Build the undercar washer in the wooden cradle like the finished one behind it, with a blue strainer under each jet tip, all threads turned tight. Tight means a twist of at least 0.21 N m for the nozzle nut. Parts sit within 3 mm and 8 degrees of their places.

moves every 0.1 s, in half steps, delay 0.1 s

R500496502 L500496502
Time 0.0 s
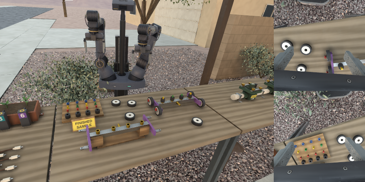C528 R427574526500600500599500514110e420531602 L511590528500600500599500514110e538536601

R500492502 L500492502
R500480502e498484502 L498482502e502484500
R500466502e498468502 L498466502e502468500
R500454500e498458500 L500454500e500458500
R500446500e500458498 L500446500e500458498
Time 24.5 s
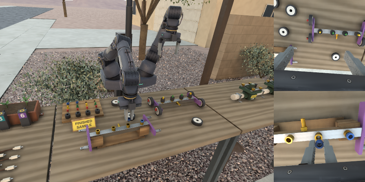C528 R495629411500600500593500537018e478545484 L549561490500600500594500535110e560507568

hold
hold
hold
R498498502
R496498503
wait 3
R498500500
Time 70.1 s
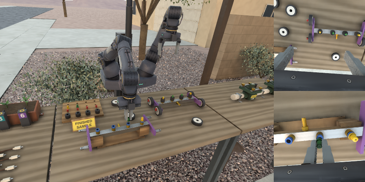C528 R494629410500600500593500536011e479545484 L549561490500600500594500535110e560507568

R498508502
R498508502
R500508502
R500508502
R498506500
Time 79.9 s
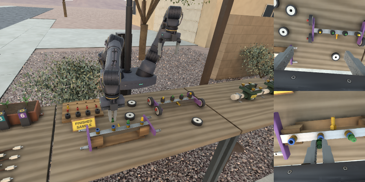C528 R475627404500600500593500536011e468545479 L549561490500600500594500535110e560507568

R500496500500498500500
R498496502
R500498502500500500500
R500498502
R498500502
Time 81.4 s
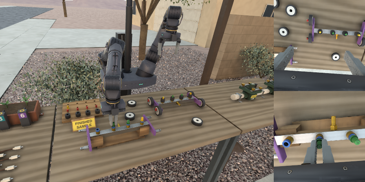C528 R476633403500600500593500536011e470549478 L549561490500600500594500535110e560507568

R498500502
R498498502
hold
hold
R500498502500500500511
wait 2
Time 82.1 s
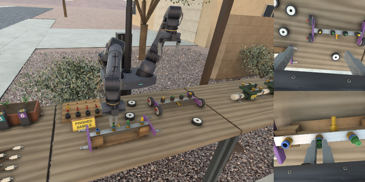C528 R476634403500600500593500536011e470549478 L549561490500600500594500535110e560507568

hold
hold
hold
R498494502
R496486503
R491476507500500500504
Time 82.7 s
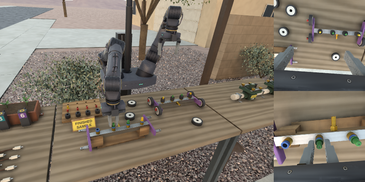C528 R476634403500600500593500536022e470549478 L549561490500600500594500535110e560507568

R475466520
R456464535
R436474548
R421484558
R416492563
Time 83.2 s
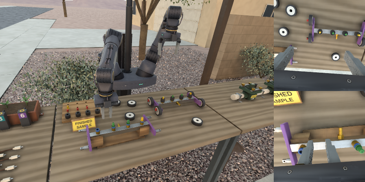C528 R464627411500600500593500536026e466538483 L549561490500600500594500535110e560507568

R412496565e469460527
R411500567
R413502567
R414504563
R414506563
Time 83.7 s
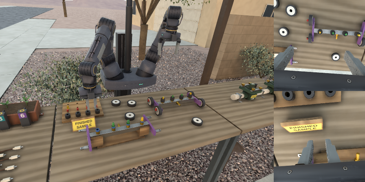C528 R441628429501600500593499536026e455524493 L549561490500600500594500535110e560507567

R412508565
R412510565
R414512563
R416514563e462498503
R418516562
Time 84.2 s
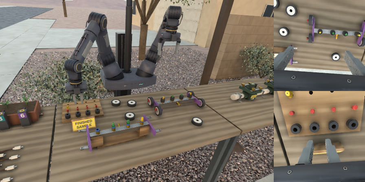C528 R417632446501600500593499536026e441518499 L549561490500600500594500535110e560507567

R418522562
R423526557
R429532555
R447532542
R462532530
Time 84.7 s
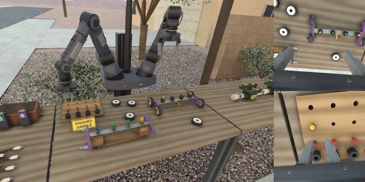C528 R396640461501600500593499536026e429519501 L549561490500600500594500535110e560507567

R477524520
R490514512
R497504505
hold
hold
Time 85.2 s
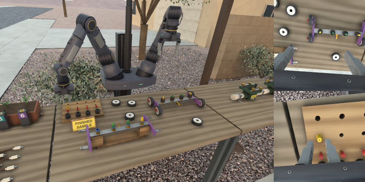C528 R391645465500600500593499536026e424522498 L549561490500600500594500535110e560507567

R502496502
R502502502
R502510502
R502518500
R502524500
R500524502
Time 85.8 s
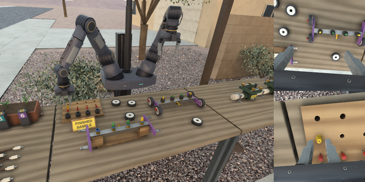C528 R391648464500600500593499536026e424523496 L549561490500600500594500535110e560507567

R500522502
R500512502
R502504502
R502498502
hold
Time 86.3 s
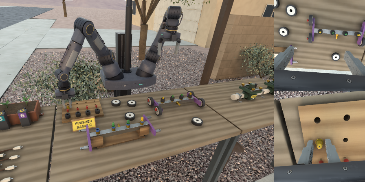C528 R391654464500600500593499536026e422527493 L549561490500600500594500535110e560507567

R500496502
R500496502498500500493
hold
hold
hold
hold
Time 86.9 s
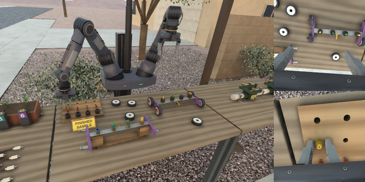C528 R391654465500600500593500536026e422527493 L549561490500600500594500535110e560507567

R500496500500500500493
hold
R502496502500500500496
hold
R500496502500500500496
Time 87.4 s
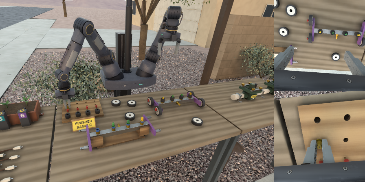C528 R391654464500600500593500536011e422527493 L549561490500600500594500535110e560507567

R500494502500500500504
R500488502
R502476502
R507458495e519490503
R516442486
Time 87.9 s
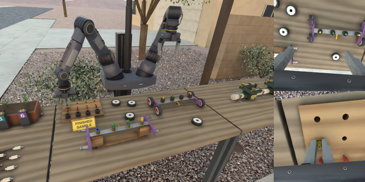C528 R391651464500600500593500536011e422525494 L549561490500600500594500535110e560507567

R532434469
R546436457
R559444443
R564454436
R567462432
